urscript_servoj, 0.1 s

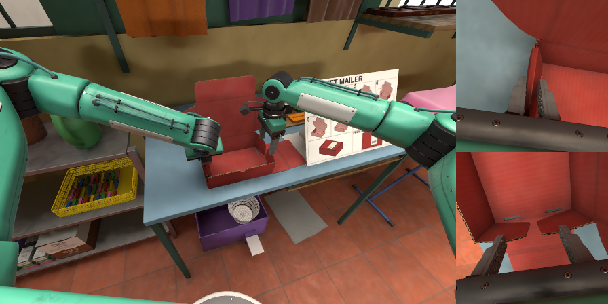R joints 89 27 -87 88 89 -93 -49, 633 -99 86, 0 0 -100, 94 34 0, 75. L joints 107 28 -118 117 64 -77 114, 579 126 57, 49 19 -85, 35 -94 -1, 16. Torso joints 522. Base. Head 4 44. Camera 133 5 517, 72 5 -70, 7 -100 0
servoj([1.5591, 0.4660, -1.5219, 1.5330, 1.5585, -1.6160, -0.8467]) # right
rq_move(80) # right
servoj([1.8728, 0.4927, -2.0534, 2.0356, 1.1197, -1.3450, 1.9870]) # left
rq_move(217) # left
set_torso([0.522])
set_base([0.000, 0.000, 0.0000])
set_head([0.0722, 0.7685])

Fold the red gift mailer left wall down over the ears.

servoj([1.5498, 0.4633, -1.5286, 1.5267, 1.5561, -1.6112, -0.8519]) # right
rq_move(77) # right
servoj([1.8538, 0.4869, -2.0697, 2.0200, 1.1364, -1.3390, 1.9646]) # left
rq_move(235) # left
set_torso([0.520])
set_base([0.000, 0.000, 0.0002])
